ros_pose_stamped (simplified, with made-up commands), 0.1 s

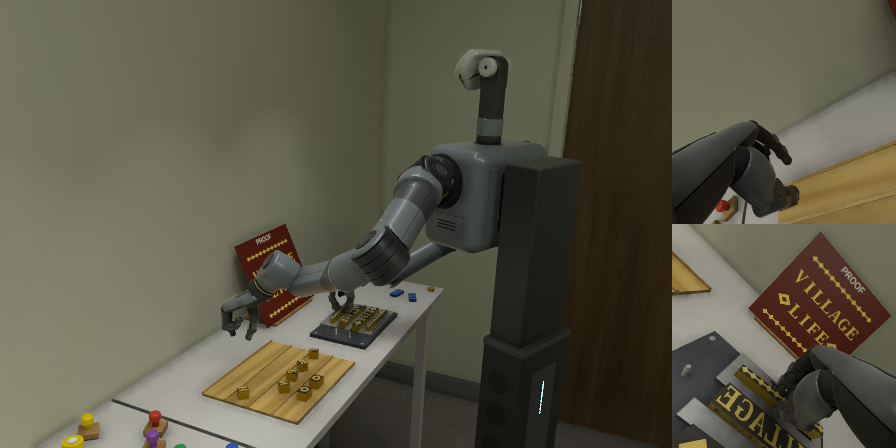R 486 89 845, 10 -7 -99, 90 42 6, 7, tips 16 35 124, 24 58 125, 6 58 125, -14 43 56. L 366 530 934, 3 1 -100, -79 -61 -3, 16, tips 16 -24 123, 25 -68 125, 6 -44 75, -13 -40 66. Base. Camera -854 1256 1613, 73 -62 -27, -64 -77 2
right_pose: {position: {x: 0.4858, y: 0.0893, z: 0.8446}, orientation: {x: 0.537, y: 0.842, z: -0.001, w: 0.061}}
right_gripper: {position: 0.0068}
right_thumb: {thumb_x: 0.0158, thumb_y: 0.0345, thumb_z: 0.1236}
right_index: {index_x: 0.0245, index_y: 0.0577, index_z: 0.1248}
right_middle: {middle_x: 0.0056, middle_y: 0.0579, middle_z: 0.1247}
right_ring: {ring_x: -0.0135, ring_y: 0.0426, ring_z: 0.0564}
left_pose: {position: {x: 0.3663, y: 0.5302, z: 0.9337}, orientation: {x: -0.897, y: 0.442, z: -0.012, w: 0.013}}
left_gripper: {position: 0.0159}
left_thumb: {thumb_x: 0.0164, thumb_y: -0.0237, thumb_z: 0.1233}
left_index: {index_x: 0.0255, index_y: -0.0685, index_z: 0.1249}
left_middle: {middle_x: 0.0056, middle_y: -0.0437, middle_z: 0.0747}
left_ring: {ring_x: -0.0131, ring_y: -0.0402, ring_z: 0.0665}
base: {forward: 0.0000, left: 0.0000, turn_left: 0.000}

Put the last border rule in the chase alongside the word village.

right_pose: {position: {x: 0.4847, y: 0.0905, z: 0.8424}, orientation: {x: 0.538, y: 0.842, z: 0.013, w: 0.040}}
right_gripper: {position: 0.0000}
right_thumb: {thumb_x: 0.0184, thumb_y: 0.0527, thumb_z: 0.1174}
right_index: {index_x: 0.0235, index_y: 0.0493, index_z: 0.1218}
right_middle: {middle_x: 0.0056, middle_y: 0.0490, middle_z: 0.1205}
right_ring: {ring_x: -0.0134, ring_y: 0.0426, ring_z: 0.0564}
left_pose: {position: {x: 0.3658, y: 0.5304, z: 0.9337}, orientation: {x: -0.897, y: 0.442, z: -0.012, w: 0.014}}
left_gripper: {position: 0.0160}
left_thumb: {thumb_x: 0.0164, thumb_y: -0.0238, thumb_z: 0.1233}
left_index: {index_x: 0.0253, index_y: -0.0686, index_z: 0.1249}
left_middle: {middle_x: 0.0056, middle_y: -0.0436, middle_z: 0.0743}
left_ring: {ring_x: -0.0132, ring_y: -0.0405, ring_z: 0.0663}
